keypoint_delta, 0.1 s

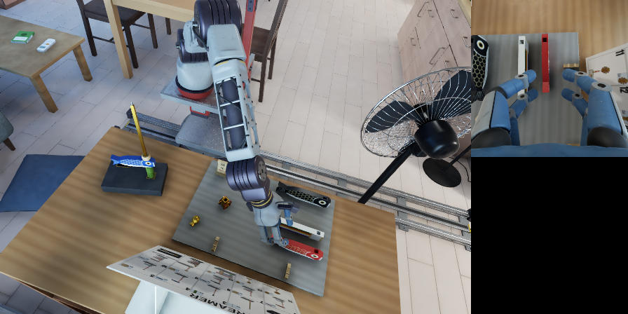R 196 730 326, 49 86 -16, -32 1 -95, 41, tips 19 -29 146, 18 28 146, -18 28 146, -18 -28 147. Base. Camera 854, 7 78 62, 100 -9 0

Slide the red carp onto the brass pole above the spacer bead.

R546517493491505500490504500t500500500i500501500m500500500r500500500 B500500500
